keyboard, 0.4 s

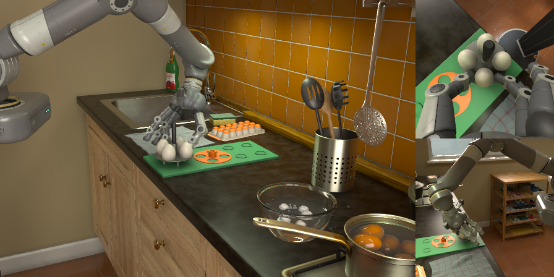R -82 453 1377, -20 88 -44, -93 -2 36, 42, tips 0 -34 176, 30 99 174, 0 31 178, -30 98 175. Base. Camera 514, 0 30 95, 100 -1 0

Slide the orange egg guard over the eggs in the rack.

> r7 z9 thumb 0 -2 0 index 0 18 -11 middle 0 3 0 ring 0 17 -10
